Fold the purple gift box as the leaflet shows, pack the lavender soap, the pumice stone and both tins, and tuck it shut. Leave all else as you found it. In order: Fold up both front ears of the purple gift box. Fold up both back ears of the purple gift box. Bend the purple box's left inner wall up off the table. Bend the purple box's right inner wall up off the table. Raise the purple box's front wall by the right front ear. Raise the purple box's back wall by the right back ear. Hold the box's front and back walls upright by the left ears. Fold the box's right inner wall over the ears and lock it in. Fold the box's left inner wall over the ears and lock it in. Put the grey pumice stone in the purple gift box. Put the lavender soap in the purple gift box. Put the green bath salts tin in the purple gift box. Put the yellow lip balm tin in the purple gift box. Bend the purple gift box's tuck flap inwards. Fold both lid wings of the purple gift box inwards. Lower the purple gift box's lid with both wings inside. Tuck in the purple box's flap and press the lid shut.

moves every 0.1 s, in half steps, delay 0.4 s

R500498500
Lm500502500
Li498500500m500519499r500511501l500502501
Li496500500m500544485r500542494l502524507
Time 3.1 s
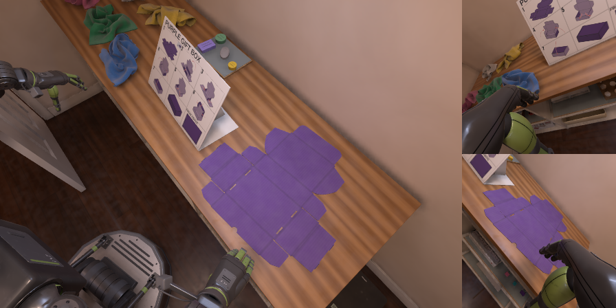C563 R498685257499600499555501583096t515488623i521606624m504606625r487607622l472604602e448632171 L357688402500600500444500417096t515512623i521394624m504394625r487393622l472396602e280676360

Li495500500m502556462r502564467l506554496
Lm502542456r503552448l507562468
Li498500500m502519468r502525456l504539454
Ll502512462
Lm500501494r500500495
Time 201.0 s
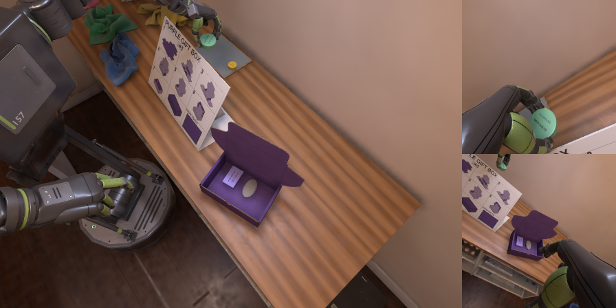C563 R437625286501600501582499557096t515488623i524605624m506606625r490540566l478539559e359597226 L482646425505600495419501441047t515486625i524423625m506424625r490458556l478459551e420607477

L489494392502532501500e564480440
L489498392502534501500e561482435
L492506393502532500500
L495512397502530500500
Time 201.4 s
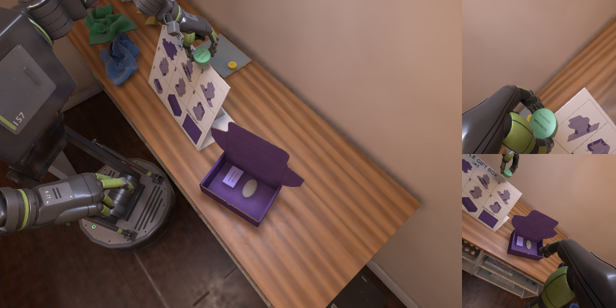C563 R437625286501600501582499557096t515488623i524605624m506606625r490540566l478539559e359597226 L479642402502600497407500462047t515486625i524423625m506424625r490458556l478459551e434604466

L499520396500532500500
L501526399500530500500
L506534402500528500500e537510428
L511540403500528500500e531512431
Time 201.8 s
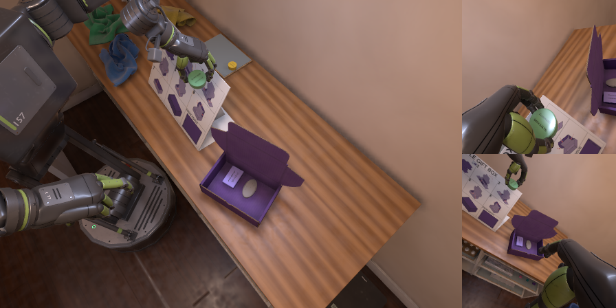C563 R437625286501600501582499557096t515488623i524605624m506606625r490540566l478539559e359597226 L477643379501600499401500486047t515486625i524423625m506424625r490458556l478459551e447602450

L518546410498526499500e524522437
L523554415496524499500e520530436
L529560421496522499500
L537562428496518499500
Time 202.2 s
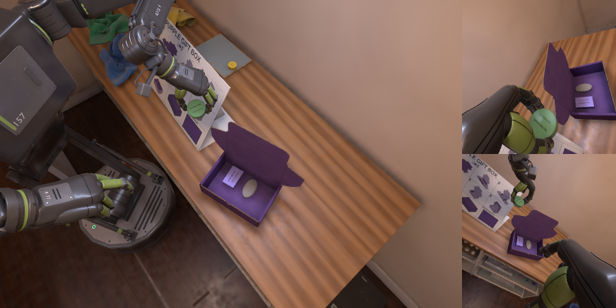C563 R437625286501600501582499557096t515488623i524605624m506606625r490540566l478539559e359597226 L478650356500600500400500508047t515486625i524423625m506424625r490458556l478459551e456604434

L543568437494516501500
L549570444492514502500
L557572452490508500500
L562572459490506500500e498542457
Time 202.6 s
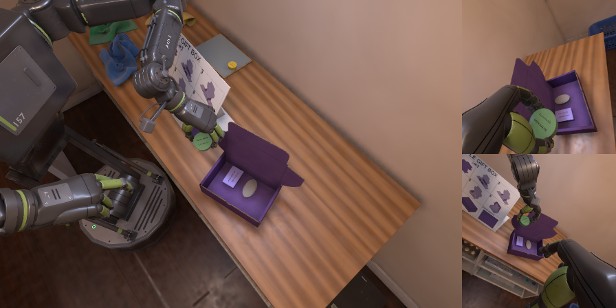C563 R437625285501600501582499557096t515488623i524605624m506606625r490540566l478539559e359597226 L484663337499600499403500526047t515486625i524423625m506424625r490458556l478459551e459611421

L566574466490504502500t502484498m500507499r500499499e496540456
L564576475490500502500e492546457
L548584485492498502500e490548457
L529590491495500503500
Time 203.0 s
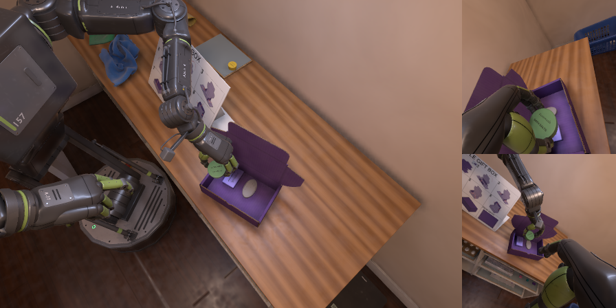C563 R437625285501600501582499557096t515488623i524605624m506606625r490540566l478539559e359597226 L493676325497600494406499534047t515486625i524423625m506424625r490458556l478459551e460619413

L514594497499500502500
L502590501
L498572500500498500500
L498550499
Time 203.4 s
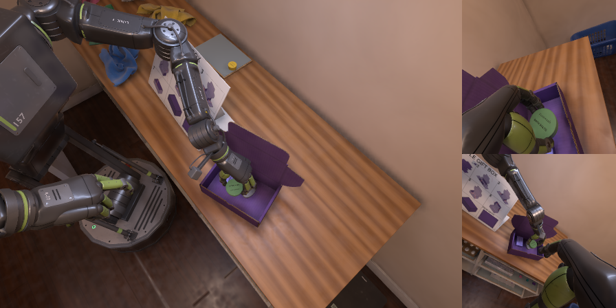C563 R437625285501600501582499557096t515488623i524605624m506606625r490540566l478539559e359597226 L505693318494599489406499535047t516486625i524423625m506424626r490457556l478459551e458627403

L505530497
L512522497
L522514497t500484498
L524508497t500488498i500506499m500505499
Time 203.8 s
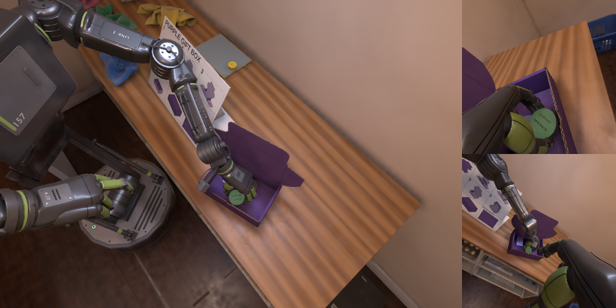C563 R437625285501600501582499557096t515488623i524605624m506606625r490540566l478539559e359597226 L507714316492599488406497535047t516486625i524423625m506424626r490457556l478459551e454639395

L514502499t500496500i500502500m500502500
Lt500501500i500499500m500499500
Lt501503500i500496500m500496500
L499500504t500504500i500494500m500494500
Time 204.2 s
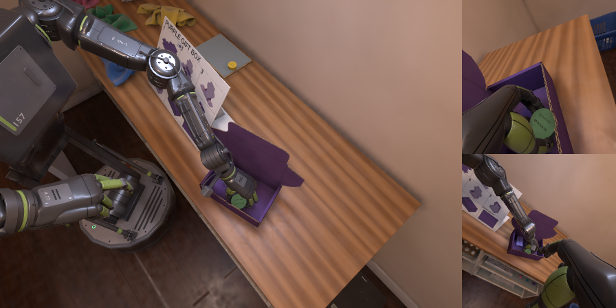C563 R436625285501600501582499557096t515488623i524605624m506606625r490540566l478539559e359597226 L510718315493599488406497535047t516486625i524423625m506424626r490457556l478459551e451642389

Lt500506500i500492500m500489500r500502504l500500503
Lt499503500i500495500m500488500r500501503l500501503
Lm500489500r500502507l501502506
Lr500501504l500501504
